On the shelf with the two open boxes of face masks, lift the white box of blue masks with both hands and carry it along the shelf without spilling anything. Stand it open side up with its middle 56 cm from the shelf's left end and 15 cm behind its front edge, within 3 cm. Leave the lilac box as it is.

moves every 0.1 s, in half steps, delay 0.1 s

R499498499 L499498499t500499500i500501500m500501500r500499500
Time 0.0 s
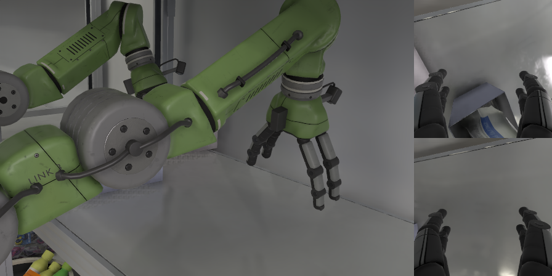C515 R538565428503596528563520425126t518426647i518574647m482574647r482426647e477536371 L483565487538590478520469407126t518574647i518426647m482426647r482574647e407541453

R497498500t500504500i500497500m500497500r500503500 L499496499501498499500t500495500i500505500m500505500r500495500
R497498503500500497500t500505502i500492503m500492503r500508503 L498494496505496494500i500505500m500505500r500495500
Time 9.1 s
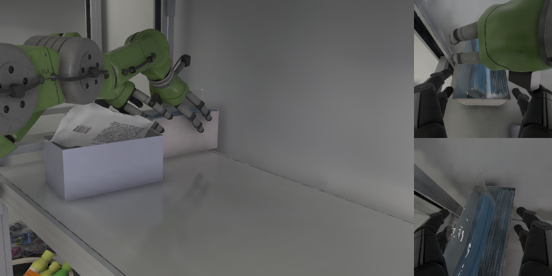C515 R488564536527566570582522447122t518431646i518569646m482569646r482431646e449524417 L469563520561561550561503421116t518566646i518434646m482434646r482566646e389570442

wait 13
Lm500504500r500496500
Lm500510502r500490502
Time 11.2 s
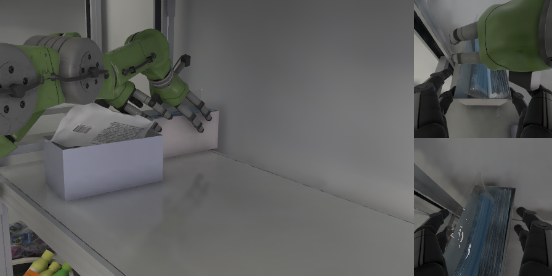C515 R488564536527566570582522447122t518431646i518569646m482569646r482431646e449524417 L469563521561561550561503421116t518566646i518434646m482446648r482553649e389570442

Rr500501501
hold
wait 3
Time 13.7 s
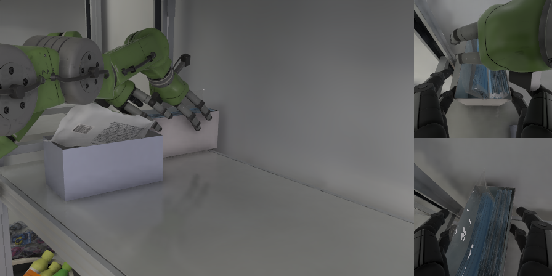C515 R488563536527566570582522447122t518431647i518569646m482558648r482441648e449524417 L469562521561561550562503421116t518566646i518434646m482447649r482553649e389570443

R498458487504500501500 L500458492504500501500
R497448486506500500500 L497450489506502500500
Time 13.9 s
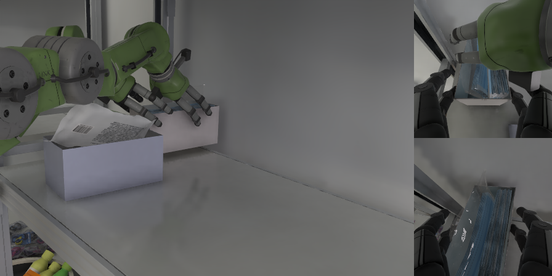C515 R488559535527566570581523447122t518431647i518569646m482559648r482441648e449524417 L469558520561561551562504421116t518566646i518434646m482447649r482553649e390569443

R495442482506500500500 L495446485506502500500
R494438480506500500500 L494442483506502500500
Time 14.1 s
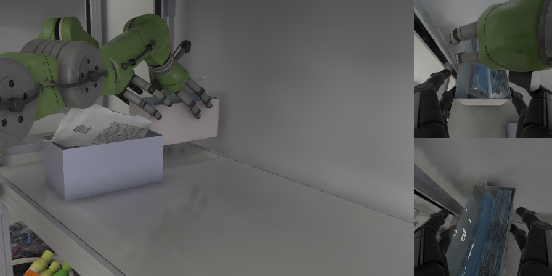C515 R488554534527564571581525447122t518431647i518569646m482559648r482441648e449525416 L468553519561560551561506421116t518566646i518434646m482447649r482553649e391567444

R494440480507502498500 L494442483506502500500
R492444482507502498500 L492448485507502498500
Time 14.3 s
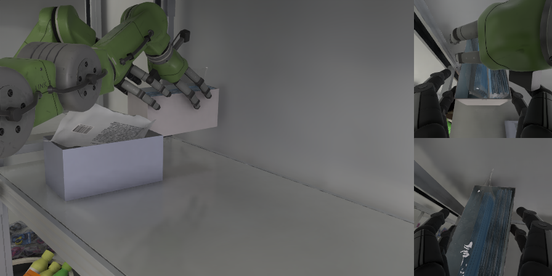C515 R487547533528563573581526447122t518431647i518569646m482559648r482441648e449526415 L468547518561559552561507421116t518566646i518434646m482447649r482553649e392565444

R492454482506500497500 L494456486506502497500
R494462486504500498500 L494466489504502498500
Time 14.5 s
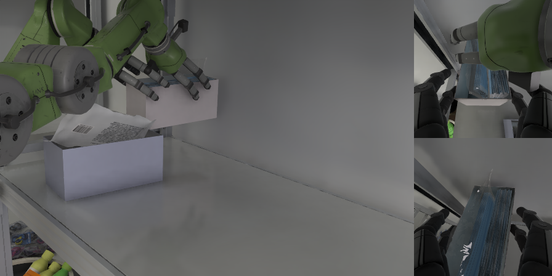C515 R487541531529561574581526447122t518431647i518569646m482559648r482441648e448527414 L467542516562557553560509421116t518566646i518434646m482447649r482553649e392563444

R495474487504500498500 L495474490504500498500
R497484492 L498486493
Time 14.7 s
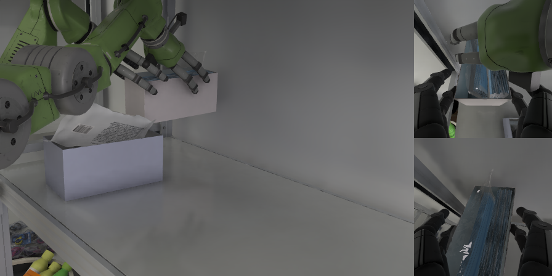C515 R486538530529560575581527447122t518431647i518569646m482559648r482441648e448527414 L466539516563556554560510420116t518566646i518434646m482447649r482553649e392562445

hold
hold
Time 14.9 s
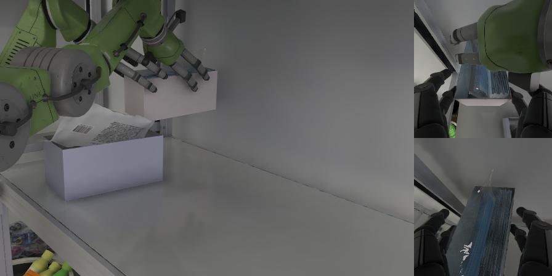C515 R486537530529559575581527447122t518431647i518569646m482559648r482441648e448528413 L466538515563556554560510421116t518566646i518434646m482447649r482553649e392562444

hold
hold
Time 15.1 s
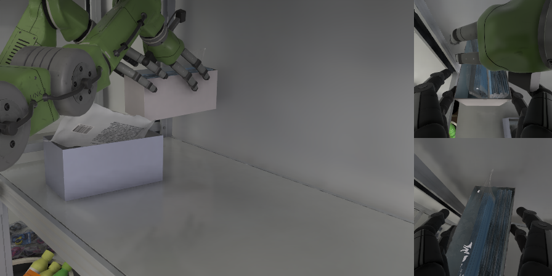C515 R486537530529559575581527447122t518431647i518569646m482559648r482441649e448528413 L466538515563556555560510421116t518566646i518434646m482447649r482553649e392562444

hold
hold
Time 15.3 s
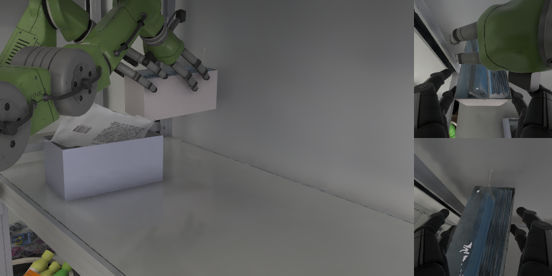C515 R486537530529559575581527447122t518431647i518569646m482559648r482441649e448528413 L466538515563556555560510421116t518566646i518434646m482447649r482553649e392562444

hold
hold
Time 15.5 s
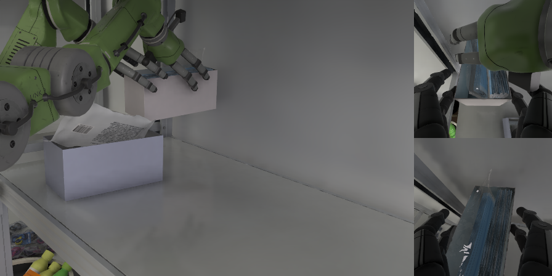C515 R486537530529559575581527447122t518431647i518569646m482559648r482441649e448528413 L466538515563556555560510421116t518566646i518434646m482447649r482553649e392562444

R500498494
hold
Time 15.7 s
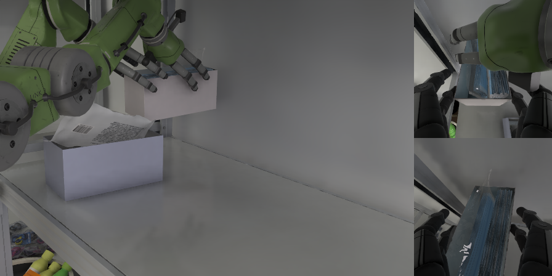C515 R486537530529559575581527447122t518431647i518569646m482559648r482441649e448528413 L466538515563556555560510421116t518566646i518434646m482447649r482553649e392562444

hold
hold
hold
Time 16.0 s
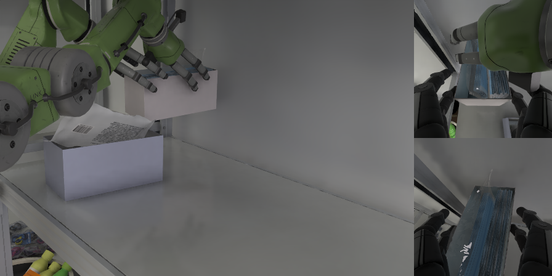C515 R486537530529559575581527447122t518431647i518569646m482559648r482441649e448528413 L466538515563556554560510421116t518566646i518434646m482447649r482553649e392562444

hold
hold
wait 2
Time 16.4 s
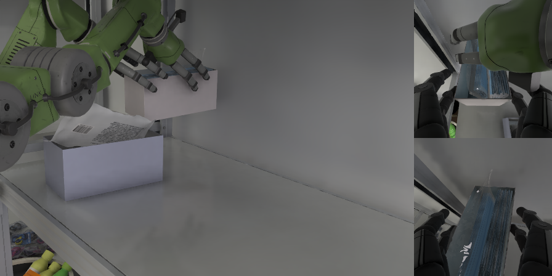C515 R486537530529559575581527447122t518431647i518569646m482559648r482441649e448528413 L466538515563556554560510421116t518566646i518434646m482447649r482553649e392562444

R505502488501500499500 L505502491501502499500
R513506480501502499500 L513508482
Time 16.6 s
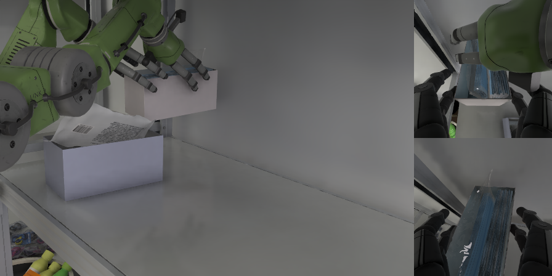C515 R486537530530559575581527447122t518431647i518569646m482559648r482441649e448528413 L466538515563555554560510421116t518566646i518434646m482447649r482553649e392562444

R523508467503504497500 L521512471503504497500
R529508456503504497500 L527512462503506497500
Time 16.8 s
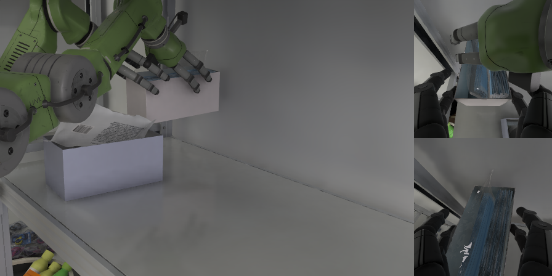C515 R488538528531558575580526446122t518431647i518569646m482559648r482441649e448530412 L468539513564555554560510420116t518566646i518434646m482447649r482553649e393563443

R536508446503506497500 L532510453501508499500
R541506437501508499500 L537508445501510499500
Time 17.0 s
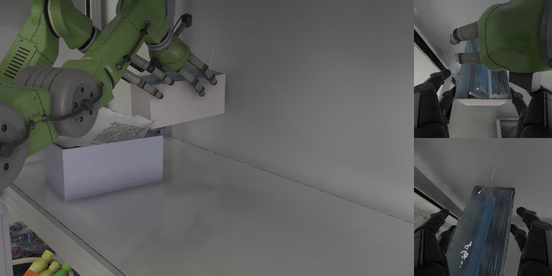C515 R491539523533557575579526445122t518431647i518569646m482559648r482441649e449534410 L471541509566554553558510419116t518566646i518434646m482447649r482554649e393564441

R547506426501510499500 L543508436501512499500
R550506419501512499500 L545506430501512499500
